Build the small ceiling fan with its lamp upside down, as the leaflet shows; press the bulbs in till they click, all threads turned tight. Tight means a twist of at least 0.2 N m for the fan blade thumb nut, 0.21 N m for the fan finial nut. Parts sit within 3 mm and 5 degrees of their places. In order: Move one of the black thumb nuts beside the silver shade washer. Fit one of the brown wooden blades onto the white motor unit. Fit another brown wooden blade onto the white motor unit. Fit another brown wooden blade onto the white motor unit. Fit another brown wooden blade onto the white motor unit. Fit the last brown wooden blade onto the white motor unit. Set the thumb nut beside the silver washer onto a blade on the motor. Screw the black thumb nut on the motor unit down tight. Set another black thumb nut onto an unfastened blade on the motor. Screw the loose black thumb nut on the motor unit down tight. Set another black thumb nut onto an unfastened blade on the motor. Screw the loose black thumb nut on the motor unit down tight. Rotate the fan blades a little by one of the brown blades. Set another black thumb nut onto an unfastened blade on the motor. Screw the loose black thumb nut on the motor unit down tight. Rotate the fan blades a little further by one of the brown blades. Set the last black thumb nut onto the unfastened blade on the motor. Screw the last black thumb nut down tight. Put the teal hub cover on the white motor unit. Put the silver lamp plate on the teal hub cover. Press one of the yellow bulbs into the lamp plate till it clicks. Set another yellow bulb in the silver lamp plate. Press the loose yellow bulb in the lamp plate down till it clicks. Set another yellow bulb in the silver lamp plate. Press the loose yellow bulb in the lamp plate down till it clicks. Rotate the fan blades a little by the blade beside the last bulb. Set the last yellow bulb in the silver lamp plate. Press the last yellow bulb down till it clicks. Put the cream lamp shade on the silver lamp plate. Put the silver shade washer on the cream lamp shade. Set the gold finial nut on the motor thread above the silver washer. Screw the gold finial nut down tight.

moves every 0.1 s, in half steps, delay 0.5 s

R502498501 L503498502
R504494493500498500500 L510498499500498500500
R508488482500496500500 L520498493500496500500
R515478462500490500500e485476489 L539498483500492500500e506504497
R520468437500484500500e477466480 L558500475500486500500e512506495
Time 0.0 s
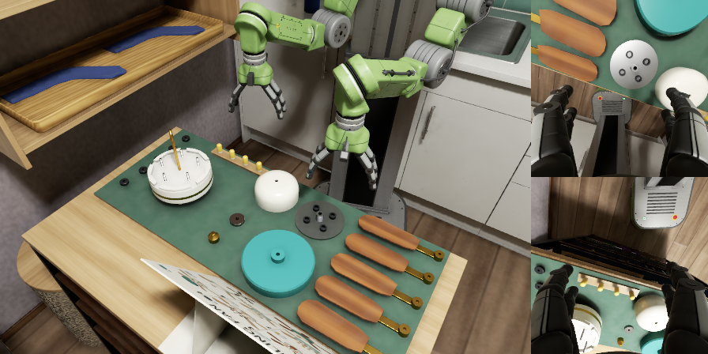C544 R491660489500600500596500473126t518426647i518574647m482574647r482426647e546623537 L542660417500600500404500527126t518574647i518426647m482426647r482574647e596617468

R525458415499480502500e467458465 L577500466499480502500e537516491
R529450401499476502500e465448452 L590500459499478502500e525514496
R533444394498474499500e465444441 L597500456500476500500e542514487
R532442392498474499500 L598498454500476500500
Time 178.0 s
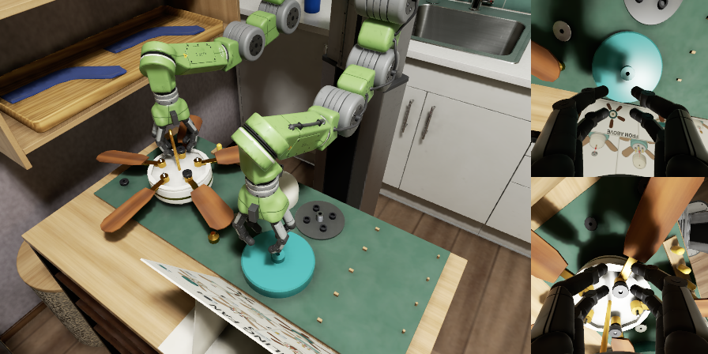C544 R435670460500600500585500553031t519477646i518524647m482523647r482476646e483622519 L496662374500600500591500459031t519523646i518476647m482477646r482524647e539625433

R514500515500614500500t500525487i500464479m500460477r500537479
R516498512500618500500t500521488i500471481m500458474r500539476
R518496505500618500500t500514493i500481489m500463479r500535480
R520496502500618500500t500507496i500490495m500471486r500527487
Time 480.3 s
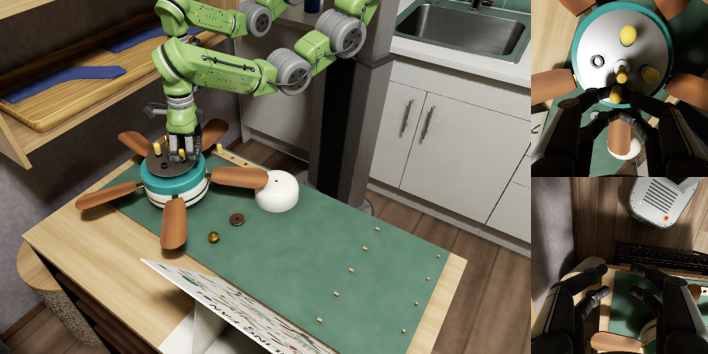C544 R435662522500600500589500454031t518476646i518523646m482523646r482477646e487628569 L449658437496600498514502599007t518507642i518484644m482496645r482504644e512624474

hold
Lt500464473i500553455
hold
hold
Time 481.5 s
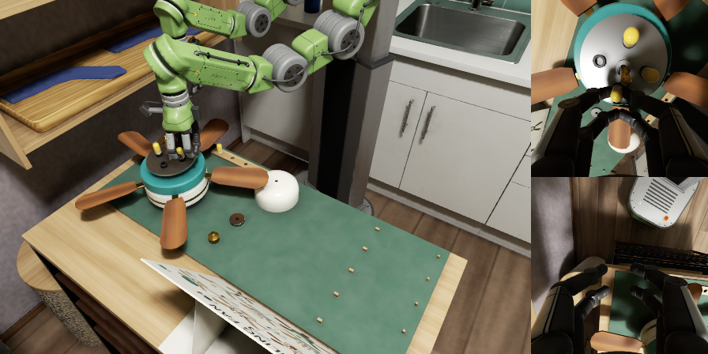C544 R434662521500600500589500454031t518476646i518523646m482523646r482477646e488627570 L448656436501600500514500599008t519508643i518484645m482496645r482504644e510620474

L503502502
L503508502t500472482i500544470m500540467r500460467
Lt500490495i500518493m500516492r500484492
Lt500501500i500500501m500500501r500500501
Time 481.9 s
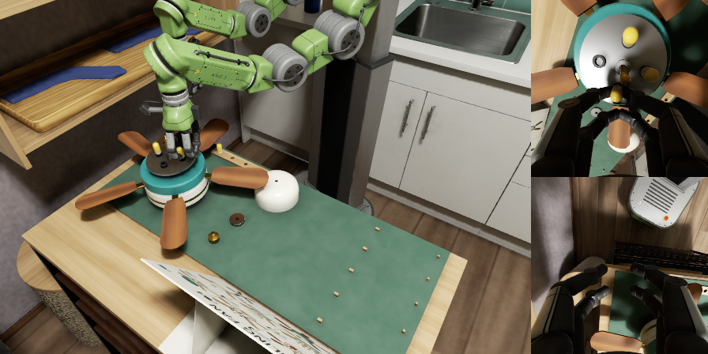C544 R434662521500600500589500454031t518476646i518523646m482523646r482477646e488627570 L448656436501600500514500599008t519508643i518484645m482496645r482504644e510620474

Lt500501500i500499500m500499500r500501500
L503500502t500501499i500498499m500499499r500501499
Lt500501499i500498499m500499499r500501499
Lt500502499i500497499m500498499r500502499
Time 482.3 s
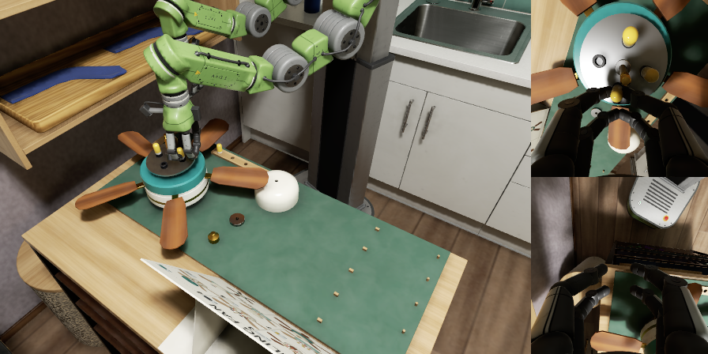C544 R435662521500600500589500454031t518476646i518523646m482523646r482477646e488627570 L448657436500600500514500599008t519508643i518484645m482496645r482505644e510621474

Lt500502500i500497500
Lt500502501i500499501m500496500r500504500
Lt500503502m500491501r500509501
L503496502t500503502i500501501m500491501
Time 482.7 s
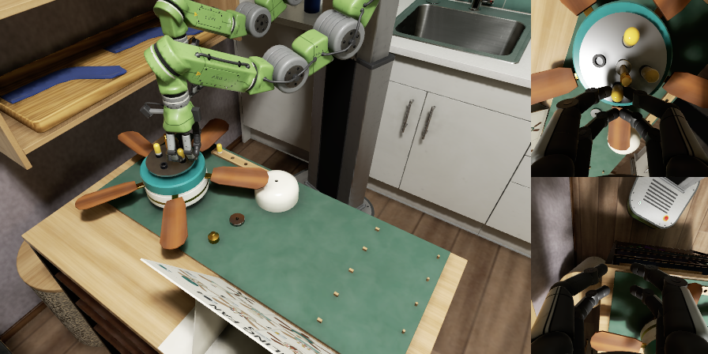C544 R434662521500600500589500454031t518476646i518523646m482523646r482477646e488627570 L448657436500600500514500599014t519512644i518482645m482493645r482507645e510621474

L503490502t500503502i500502501r500507502
L506482501500504500500t500503501m500496501
L519478499500514500500r500502501
L538478499500530500500t500504501i500498500m500496501r500504500
L561488498500550500500i500497500
